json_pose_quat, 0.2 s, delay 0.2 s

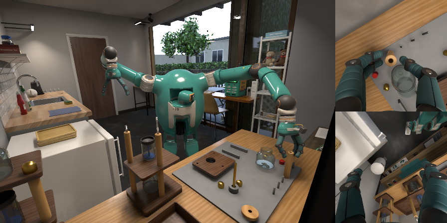R 249 -421 1157, 0 -1 -100, 0 100 -1, 126, tips 0 -75 146, 12 74 147, -12 74 147. L 612 434 895, 28 2 -96, 8 -100 0, 36, tips 0 27 145, 12 -26 147, -12 -26 147. Base. Camera 1247 -129 1315, -96 2 -28, 4 100 -5
{"right": {"position": [0.249, -0.421, 1.157], "rotation": [0.000, -0.002, -1.000, 0.003], "gripper": 0.126, "thumb": [0.000, -0.075, 0.146], "index": [0.012, 0.074, 0.147], "middle": [-0.012, 0.074, 0.147]}, "left": {"position": [0.612, 0.434, 0.895], "rotation": [0.004, -0.989, -0.038, -0.142], "gripper": 0.036, "thumb": [0.000, 0.027, 0.145], "index": [0.012, -0.026, 0.147], "middle": [-0.012, -0.026, 0.147]}, "base": [0.000, 0.000, 0.000]}

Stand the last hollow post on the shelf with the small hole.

{"left": {"position": [0.612, 0.434, 0.896], "gripper": 0.020, "thumb": [0.000, 0.019, 0.145], "index": [0.012, -0.016, 0.147], "middle": [-0.012, -0.016, 0.147]}}
